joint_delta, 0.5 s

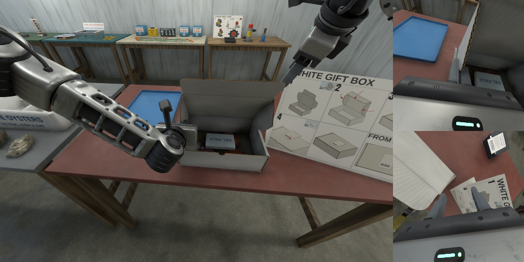R joints 91 44 -58 97 -105 104 -11, 523 -220 297, 44 5 -90, 77 -54 34, 59. L joints 105 21 -129 124 -164 83 125, 500 73 132, 93 -4 -37, -5 -100 -1, 2. Torso joints 362. Base. Head 3 42. Camera 123 5 442, 74 4 -67, 6 -100 0

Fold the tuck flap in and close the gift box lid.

R595409382442545487365500 L500499502498507498498498 B500500500
